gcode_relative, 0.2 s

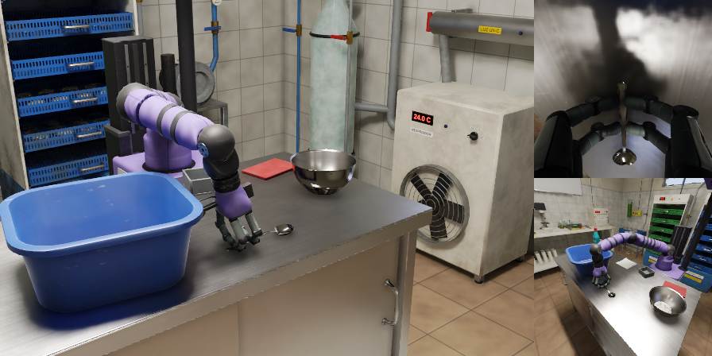R 676 -154 4, 2 22 -98, -100 10 0, 4, tips 18 -11 130, 18 9 130, -18 10 131, -18 -10 131. Camera 1690 -853 619, -75 57 -35, 61 80 -1

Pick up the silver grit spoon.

G91 G1 X-0.1 Y-2.0 Z2.6 A-1.9 B-0.1 C0.0 S26.3
M100 (thumb) 0.0 -4.9 -0.2
M100 (index) 0.0 4.0 -0.4
M100 (middle) 0.0 2.6 -0.3
M100 (ring) 0.0 -3.6 -0.3
